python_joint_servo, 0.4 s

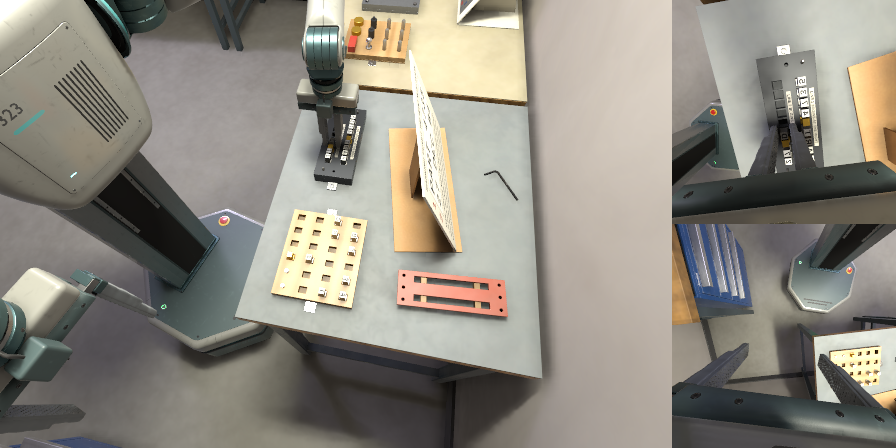R joints 101 57 -77 138 -69 101 -97, 393 -261 1074, 0 0 -100, 0 100 0, 128. L joints 80 72 -98 137 75 -80 -9, 396 347 845, 0 0 -100, 97 26 0, 22. Torso joints 688. Base. Camera 701 -162 1540, -24 38 -89, 89 44 -5
right.servo_j([1.767, 1.003, -1.336, 2.407, -1.198, 1.755, -1.690])
right.gripper.move(0.128)
left.servo_j([1.394, 1.256, -1.710, 2.385, 1.305, -1.400, -0.154])
left.gripper.move(0.022)
torso.move(0.688)
base.move(0.000, 0.000, 0.000)

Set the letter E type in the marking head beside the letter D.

left.servo_j([1.432, 1.253, -1.681, 2.397, 1.360, -1.437, -0.150])
